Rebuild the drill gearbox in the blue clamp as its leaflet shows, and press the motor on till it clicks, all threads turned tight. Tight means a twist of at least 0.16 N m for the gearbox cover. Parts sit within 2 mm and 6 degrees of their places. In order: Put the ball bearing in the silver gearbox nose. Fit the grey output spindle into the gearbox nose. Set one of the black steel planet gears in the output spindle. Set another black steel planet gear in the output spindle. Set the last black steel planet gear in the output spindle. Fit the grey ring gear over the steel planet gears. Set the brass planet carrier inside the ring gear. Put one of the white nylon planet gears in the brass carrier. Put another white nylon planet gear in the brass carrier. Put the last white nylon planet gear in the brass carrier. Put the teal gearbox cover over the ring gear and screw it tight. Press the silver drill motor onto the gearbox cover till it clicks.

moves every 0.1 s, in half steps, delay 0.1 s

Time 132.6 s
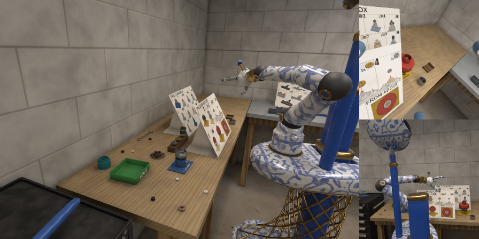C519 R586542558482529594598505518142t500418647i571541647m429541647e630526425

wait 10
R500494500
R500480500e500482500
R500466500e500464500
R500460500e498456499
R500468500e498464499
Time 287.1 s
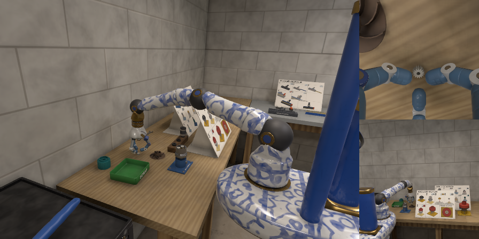C519 R449632505498600501401498488021t500481632i516509632m484509632e524554474

hold
R500500500
hold
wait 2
R500510500
R500522500
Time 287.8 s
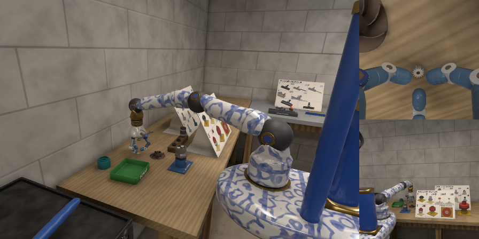C519 R449632505500600500401500488021t500481633i516509632m484509633e523555473

R500524500501500498500
R502518501
R501510498
R502504501
R500500500
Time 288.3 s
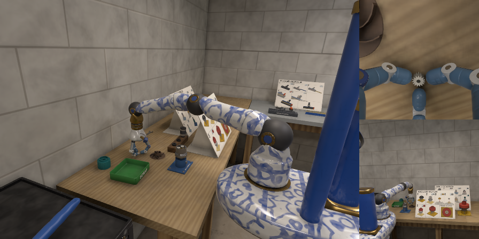C519 R450637505500600500401500488021t500481633i516509632m484509633e522557473

Rt500503500i498499500m502499500
Rt500505500i496498500m504498500
Rt500505500m504497500
Rt500504500i496498500m504497500
Rt500502499i497498498m503498498
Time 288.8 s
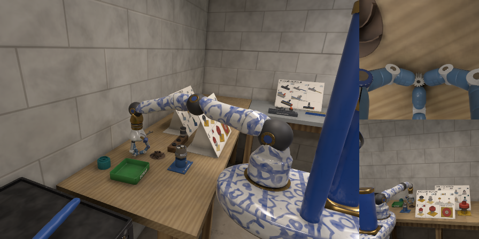C519 R449637505500600500401500488011t500487633i512507633m488507633e522557473

Rt500501500i499499500m502499500
Rt500501499i497498498m503499498
Rt500503498i495497497m505497497
Rt500504497i494497496m506497496
Rt500505497i493496496m507496496
Ri492496495m508496495
Rt500506496
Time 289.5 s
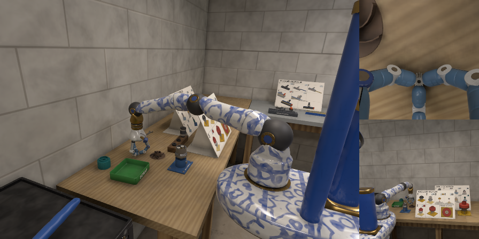C519 R449637505500600500401500488011t500487633i512507632m488506633e522557473

hold
R500498500i493496495m507496495
R500488500t500505497
R503472499m507496496
R513456493e523464516
R525444489m506496496
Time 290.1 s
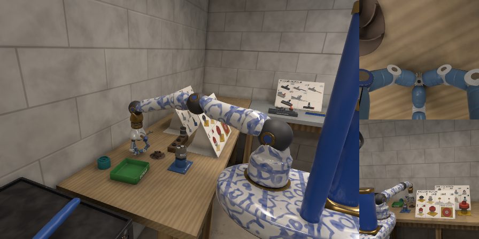C519 R450633505500600500401500488011t500487633i512507632m488506633e524553474

R543436481t500504497i494497496
R561434470
R576440463m506497496
R585450459
R589458456497502498500e582418505
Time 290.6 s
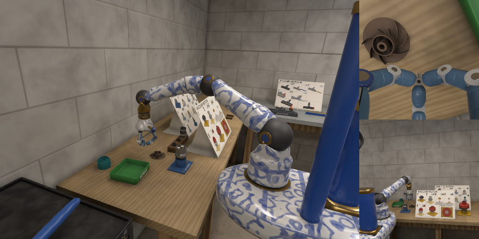C519 R464618498500600501401500487011t500487632i512507632m488506633e542529479

R592462455e582426498
R593466454e578430489
R593472454e576434479
R593476454e573438472
R591478453e571442469
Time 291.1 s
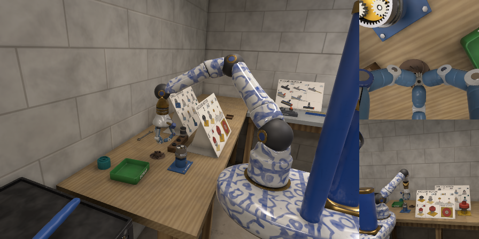C519 R487609485499600501401499488011t500487632i512507632m488506633e563510474

R584484458
R573490463
R557496472
R540500479
R520500488
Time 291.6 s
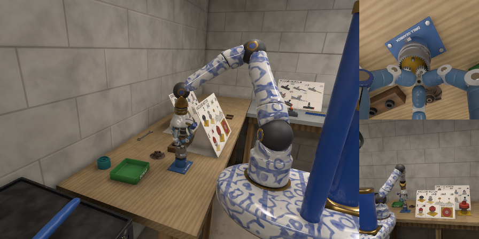C519 R506606476500600501401500488011t500487632i512507632m488506633e575500466

R506500497
hold
hold
hold
R500502500
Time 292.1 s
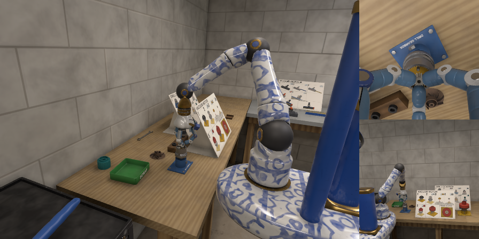C519 R508606475500600500401500488011t500487632i512507632m488506633e576499465

R502506501
R502510501
R502512501
R500512500
R500510500
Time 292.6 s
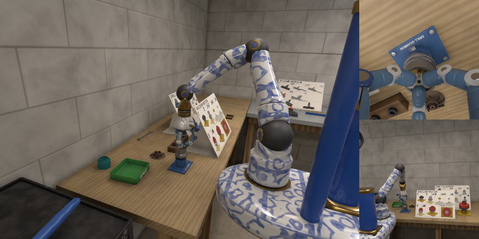C519 R508609475500600500401500488011t500487632i512507632m488506633e575500466

R500510500
R500508500
R500506500
R500504500
R500504500
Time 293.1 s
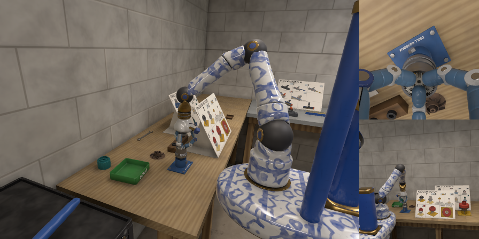C519 R508611475500600500401500488011t500487632i512507632m488506633e574501467

R500504500t500504498m506496495
hold
R500502500
hold
hold
